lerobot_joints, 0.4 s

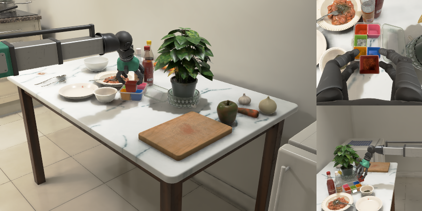R joints -85 130 145 25 -67 40, 23 856 112, -36 43 -83, 76 64 0, 45, tips 18 -30 147, 18 30 147, -18 31 147, -18 -31 147. Torso joints 746. Camera 1136 -6 588, -67 62 -40, 68 74 0
{"j1.pos": -85.3, "j2.pos": 129.6, "j3.pos": 144.7, "j4.pos": 25.3, "j5.pos": -66.7, "j6.pos": 39.9, "grip.pos": 35, "thumb_x.pos": 18.4, "thumb_y.pos": -30.3, "thumb_z.pos": 146.7, "index_x.pos": 18.4, "index_y.pos": 30.3, "index_z.pos": 146.8, "middle_x.pos": -18.4, "middle_y.pos": 31.0, "middle_z.pos": 146.5, "ring_x.pos": -18.4, "ring_y.pos": -31.5, "ring_z.pos": 146.7, "t1.pos": 746.0}

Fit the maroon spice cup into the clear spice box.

{"j1.pos": -88.3, "j2.pos": 157.3, "j3.pos": 172.0, "j4.pos": 23.4, "j5.pos": -64.8, "j6.pos": 44.5, "grip.pos": 36, "thumb_x.pos": 18.4, "thumb_y.pos": -30.6, "thumb_z.pos": 146.9, "index_x.pos": 18.4, "index_y.pos": 30.6, "index_z.pos": 146.9, "middle_x.pos": -18.4, "middle_y.pos": 25.0, "middle_z.pos": 145.5, "ring_x.pos": -18.4, "ring_y.pos": -24.4, "ring_z.pos": 145.7, "t1.pos": 746.9}
